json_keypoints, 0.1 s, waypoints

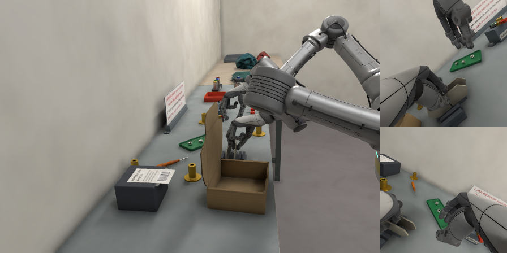R 622 -227 118, 9 17 -98, 99 4 9, 27, tips 15 29 134, 26 72 135, 6 72 135, -11 43 71. L 586 -98 50, 30 10 -95, -95 -3 -31, 0, tips 17 -44 135, 26 -59 135, 7 -59 135, -11 -43 71. Base. Camera 419 958 509, 29 -90 -33, -96 -29 -7
{"right": {"points": [611.9, -247.2, 235.9, 598.8, -227.9, 115.9, 645.7, -225.9, 120.3], "thumb": [15.0, 28.8, 134.2], "index": [25.6, 71.9, 135.4], "middle": [6.4, 72.4, 135.3], "ring": [-10.7, 43.0, 71.4]}, "left": {"points": [549.9, -110.4, 163.6, 576.8, -98.3, 46.8, 595.8, -97.8, 53.0], "thumb": [17.3, -43.7, 134.7], "index": [26.1, -59.2, 135.5], "middle": [6.8, -59.0, 135.0], "ring": [-11.1, -43.4, 70.7]}, "base": [0.0, 0.0, 0.000]}

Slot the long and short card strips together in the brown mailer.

{"right": {"points": [611.6, -247.7, 236.5, 598.6, -228.4, 116.5, 645.1, -226.4, 120.9], "thumb": [14.7, 28.9, 134.2], "index": [25.6, 72.2, 135.5], "middle": [6.4, 72.6, 135.3], "ring": [-10.7, 42.9, 71.4]}, "left": {"points": [549.8, -110.7, 163.6, 576.6, -98.5, 46.8, 596.3, -97.8, 53.2], "thumb": [20.8, -72.5, 121.3], "index": [22.1, -45.1, 129.7], "middle": [5.7, -46.1, 128.1], "ring": [-11.1, -43.4, 66.5]}, "base": [0.1, 0.1, 0.000]}
